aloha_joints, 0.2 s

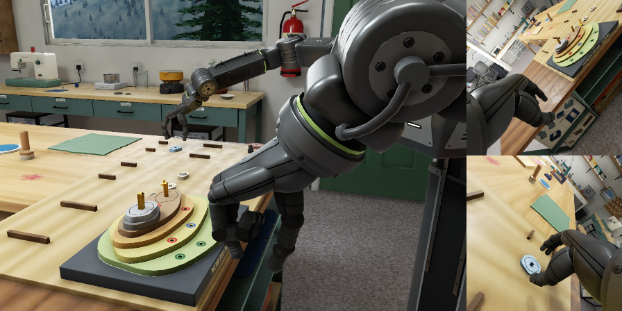R joints 107 83 -126 88 62 -45 55, 498 -571 59, 0 0 -100, 83 -56 0, 47, tips 13 10 105, 20 69 106, 5 69 105, -8 34 55, -18 33 50. L joints 93 78 -87 100 106 -61 -24, 508 345 183, 0 0 -100, -73 68 0, 14, tips 12 -21 104, 13 -58 106, 6 -37 62, -8 -34 55, -18 -33 50. Torso joints 665. Base. Camera 599 630 366, -22 -93 -30, -97 23 1
[1.621, 1.353, -1.521, 1.741, 1.844, -1.065, -0.412, 0.17, 0.012, -0.021, 0.104, 0.013, -0.058, 0.106, 0.006, -0.037, 0.062, -0.008, -0.034, 0.055, -0.018, -0.033, 0.050, 1.870, 1.456, -2.191, 1.530, 1.075, -0.787, 0.954, 0.58, 0.013, 0.010, 0.105, 0.020, 0.069, 0.106, 0.005, 0.069, 0.105, -0.008, 0.034, 0.055, -0.018, 0.033, 0.050, 0.665, 0.000, 0.000, 0.000]

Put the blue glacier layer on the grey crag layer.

[1.621, 1.352, -1.521, 1.741, 1.844, -1.065, -0.412, 0.17, 0.012, -0.021, 0.104, 0.013, -0.058, 0.106, 0.005, -0.036, 0.061, -0.008, -0.034, 0.055, -0.018, -0.033, 0.050, 1.831, 1.434, -2.204, 1.510, 1.060, -0.742, 0.992, 0.58, 0.013, 0.010, 0.105, 0.020, 0.069, 0.106, 0.005, 0.068, 0.105, -0.008, 0.034, 0.055, -0.018, 0.033, 0.049, 0.665, 0.000, 0.000, 0.000]
